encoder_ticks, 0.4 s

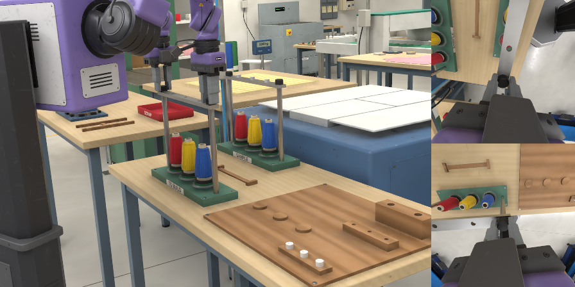R joints 158 14 14 128 -18 -44 63, 392 -196 280, -1 0 -100, -31 -95 0, 24. L joints 105 27 71 91 -48 -94 -27, 523 85 280, 0 0 -100, -91 42 0, 25. Torso joints 839. Base. Camera -784 -1088 534, 77 58 -25, 59 -81 -6
3851,2203,2212,3509,1838,1552,2765,24,3247,2359,2857,3081,1500,981,1742,25,839,0,0,2048

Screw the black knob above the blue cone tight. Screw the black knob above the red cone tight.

3881,2038,2148,3505,2125,1603,3219,0,3151,2379,2978,3081,1456,880,1088,0,838,0,0,2048
